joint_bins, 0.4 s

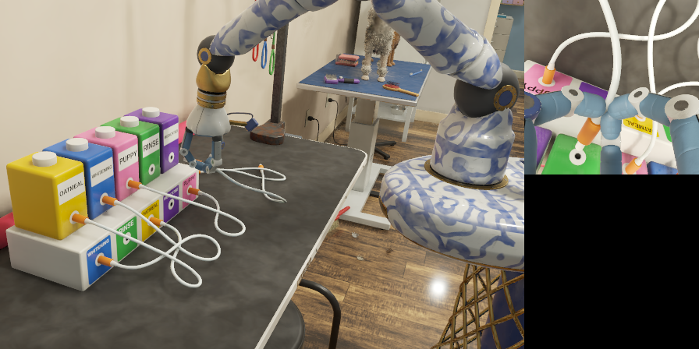R joints -15 50 -37 90 37 48 -97, 589 -97 145, 8 -3 -100, 48 88 1, 0, tips 0 -14 132, 6 2 134, -4 1 134. Torso joints 585. Base. Camera 529 910 582, -6 -91 -40, -100 4 7

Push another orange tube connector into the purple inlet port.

139 149 146 119 134 111 116 50 128 128 128 128 128 128 128 128 128 128 128 128 128
